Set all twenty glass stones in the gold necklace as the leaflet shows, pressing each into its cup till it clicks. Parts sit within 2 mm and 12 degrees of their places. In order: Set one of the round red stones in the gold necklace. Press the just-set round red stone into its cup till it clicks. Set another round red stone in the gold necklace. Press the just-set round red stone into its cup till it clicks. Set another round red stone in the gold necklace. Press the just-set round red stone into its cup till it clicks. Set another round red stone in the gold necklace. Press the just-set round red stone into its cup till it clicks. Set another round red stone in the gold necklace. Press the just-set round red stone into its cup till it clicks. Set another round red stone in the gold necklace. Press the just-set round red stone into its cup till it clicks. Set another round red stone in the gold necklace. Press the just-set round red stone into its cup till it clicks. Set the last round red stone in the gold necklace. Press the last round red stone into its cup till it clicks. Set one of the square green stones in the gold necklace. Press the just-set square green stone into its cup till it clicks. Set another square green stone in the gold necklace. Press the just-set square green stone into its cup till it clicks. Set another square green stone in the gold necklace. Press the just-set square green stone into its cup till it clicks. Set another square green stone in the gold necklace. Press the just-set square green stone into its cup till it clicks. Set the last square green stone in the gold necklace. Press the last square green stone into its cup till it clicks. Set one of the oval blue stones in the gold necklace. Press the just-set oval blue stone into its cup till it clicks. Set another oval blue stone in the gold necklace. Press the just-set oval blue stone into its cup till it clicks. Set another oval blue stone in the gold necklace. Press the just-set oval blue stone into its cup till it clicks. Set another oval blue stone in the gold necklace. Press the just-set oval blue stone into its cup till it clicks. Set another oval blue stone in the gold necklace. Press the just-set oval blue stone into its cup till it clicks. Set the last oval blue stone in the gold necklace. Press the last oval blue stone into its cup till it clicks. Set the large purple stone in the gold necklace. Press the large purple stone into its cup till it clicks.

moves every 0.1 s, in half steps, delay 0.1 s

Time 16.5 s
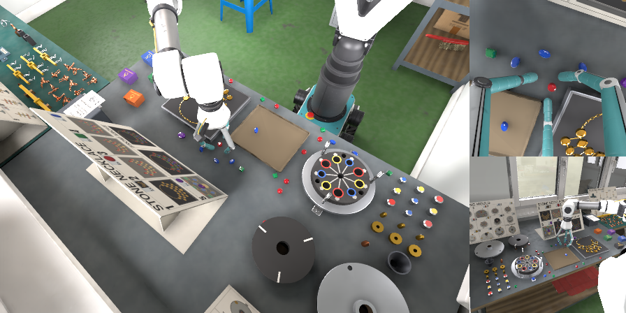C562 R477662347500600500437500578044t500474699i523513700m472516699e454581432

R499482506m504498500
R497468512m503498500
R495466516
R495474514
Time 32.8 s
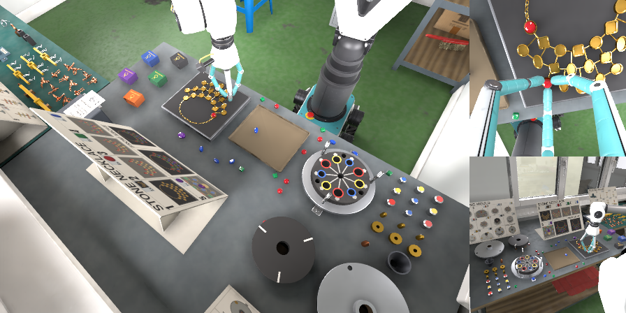C562 R484656393500600500484500599013t500487700i511506700m489506700e451581475

Rt500498500
Rt500499500
hold
R502490499
R502478499
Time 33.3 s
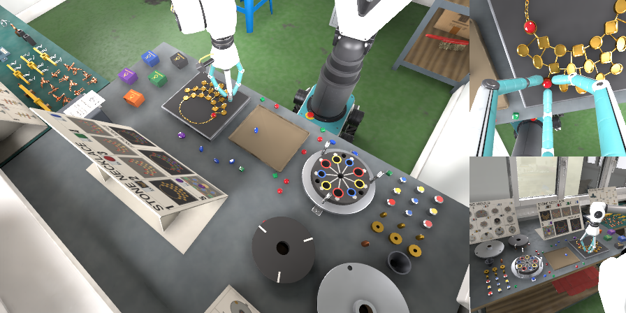C562 R484656393500600500484500599018t500484699i513507699m487507699e451581475

R503472498
hold
R503486500
hold
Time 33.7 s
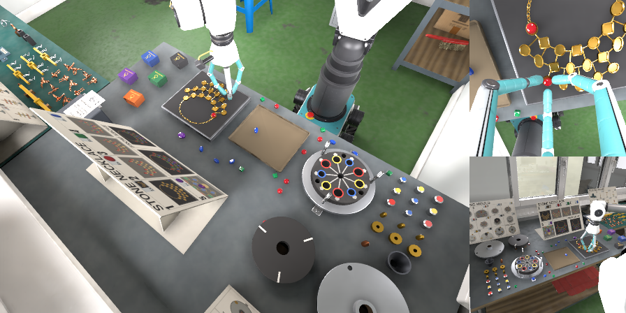C562 R484653392500600500484500599018t500484699i513507699m487507699e451580475

hold
hold
hold
R503498500t500505500i496498500m504498500
R503500500
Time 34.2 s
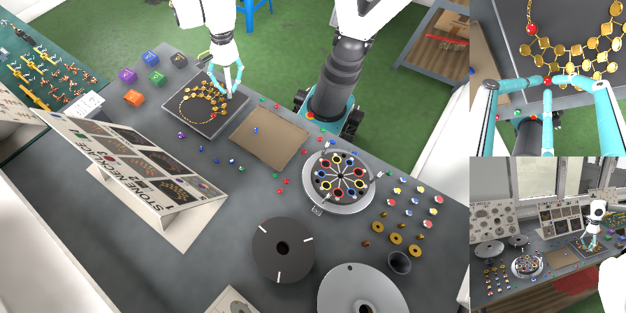C562 R484652392500600500484500599018t500484699i513507699m487507699e451580475

Rt500505500i496498500m504498500
Rt500505500i496498500m504498500
R503500500t500505500i496498500m504498500
R503502500t500505500i496498500m504497500
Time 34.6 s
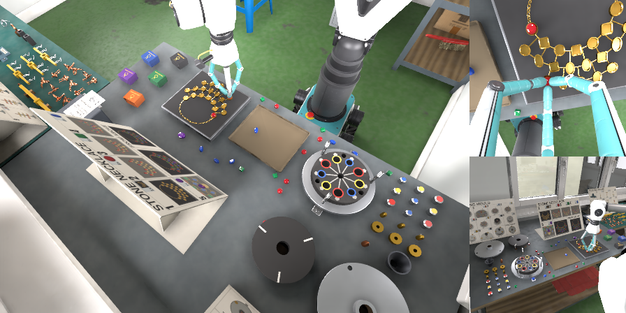C562 R484653392500600500484500599004t500492699i508504699m493505699e451580475

R503506500t500505500i496498500m504497500
R503512500t500504500i496498500m504497500
Rt500506498i494496498m507496497
Rt500509496i490494495m511494495
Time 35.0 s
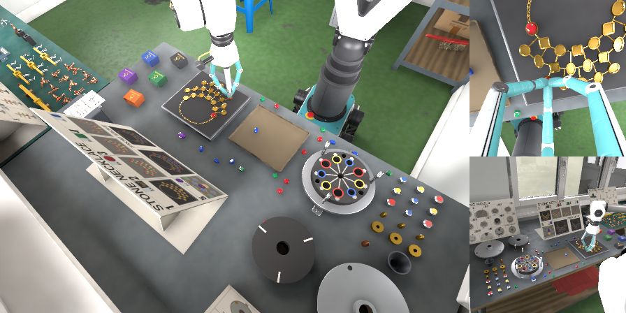C562 R484654392500600500484500599000t500495700i505504700m494504700e451580475

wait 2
Ri491494496
hold
R504504499t500507497m510494496
R518498497502504499500t500502498i496497497m505496497
R537492493502508499500t500493500i504501499m497501499
R572486486500514500500t500487501i509504500m490504500e495488454
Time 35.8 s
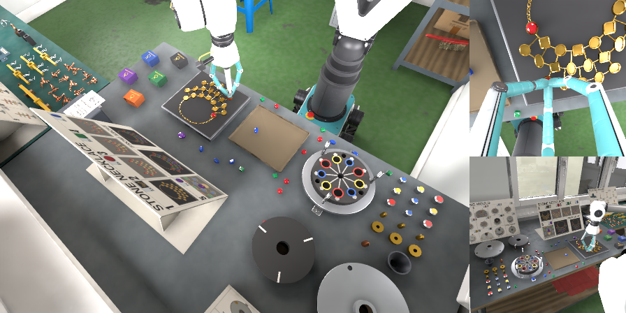C562 R484654392500600500484500599000t500496699i506504699m495504699e451580475

R603486481500518500500i506504500m490505501e493486430
R631490475500520500500i500501499e492480406
R641496472500522500500i500501500
R643504474500522500500
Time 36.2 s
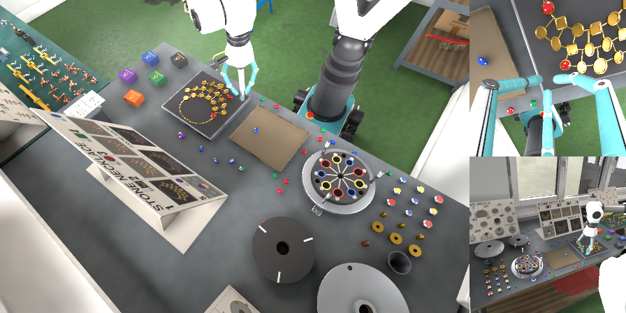C562 R497653390500600500493500600021t500483700i515509699m486508700e450578464

R637510476499522498500
R611518482499520498500
R582522486499518498500
R550518493
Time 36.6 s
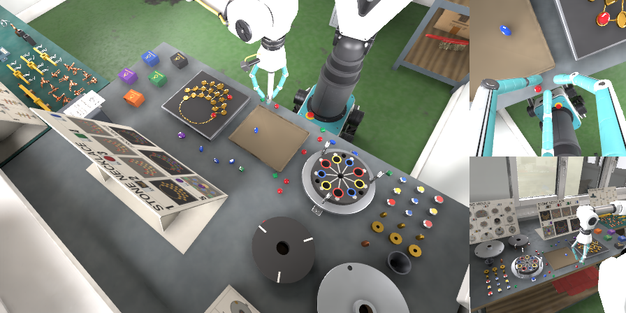C562 R518654386499600500504500600022t500483700i515509699m485508700e452576443

hold
hold
hold
hold
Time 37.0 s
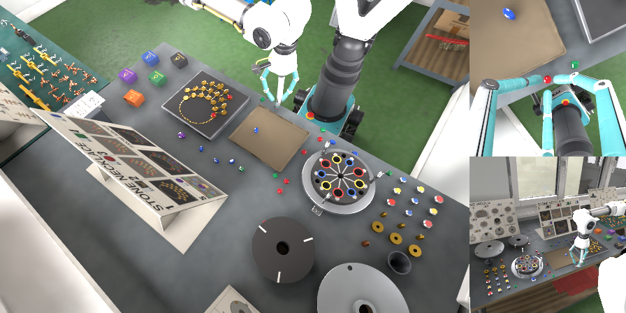C562 R524657385500600500509500600022t500483700i515509699m485508700e453577437

R500512500e497502510
R500524500
R500530500
R502528499
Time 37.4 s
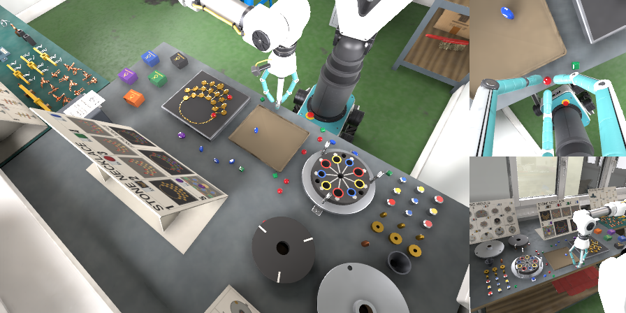C562 R523659385500600500509500600022t500483700i515509699m485508700e453578437

hold
R503508500
R503502500
hold
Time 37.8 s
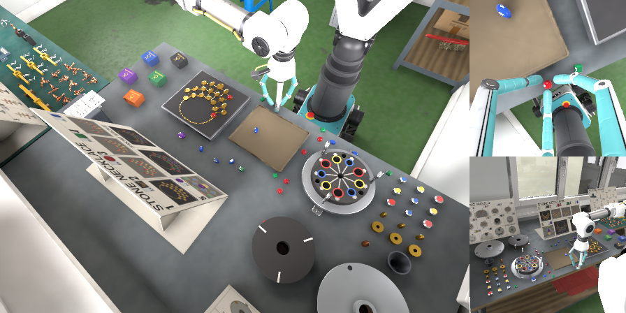C562 R523662385500600500509500600022t500483700i515509699m485508700e453579437

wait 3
R503500500
hold
Rm499501500
Rt500499499
hold
hold
Ri500499500
Rt500501500i498498500m501499500
Rt500503501i496497500m504498500
hold
Rt500504500i496497500m504498500
Rt500505500i495497500m504498500
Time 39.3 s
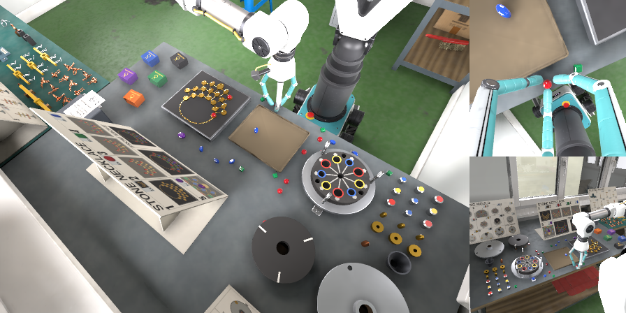C562 R523662385500600500509500600018t500485700i514508700m488507699e453579437

Rt500505500i495497500m504498500
Rt500501500m504497500
Rt500503499i496497499m503498499
Rt500506498i491495497m507495497
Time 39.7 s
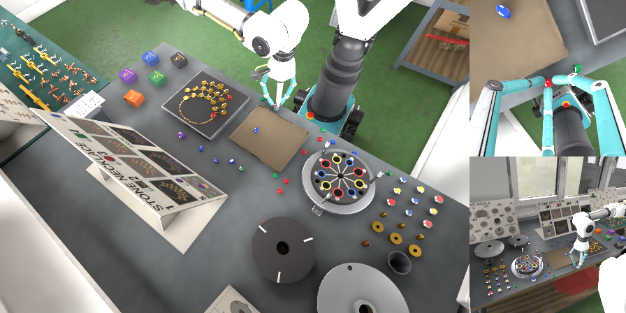C562 R523662385500600500509500600013t500488700i513508700m491506700e453579437

Rm506496497
Rt500506498i491495497m507495497
Rt500506498
hold
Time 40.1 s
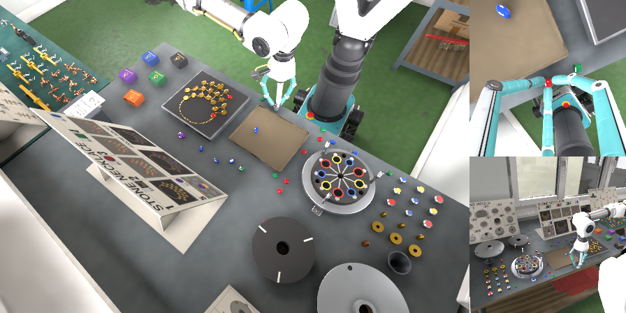C562 R523662385500600500509500600011t500489700i512507700m492505700e453579437

hold
R503498500
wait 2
R506496501
R507492500t500505498i493495497m506496497
R507488500m506497498
R504484499i494496498m505497498
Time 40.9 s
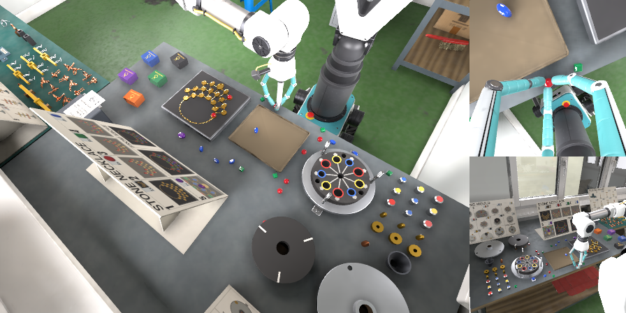C562 R524661385500600500509500600011t500489699i512507700m492505699e453579437

R503486500t500504499
hold
hold
hold
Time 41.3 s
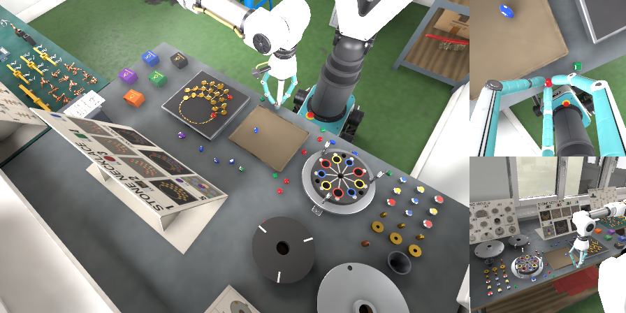C562 R524660385500600500509500600011t500489699i512507700m491505699e453578436

hold
R497484500
R485468496m504497498
R457456492
R429452488
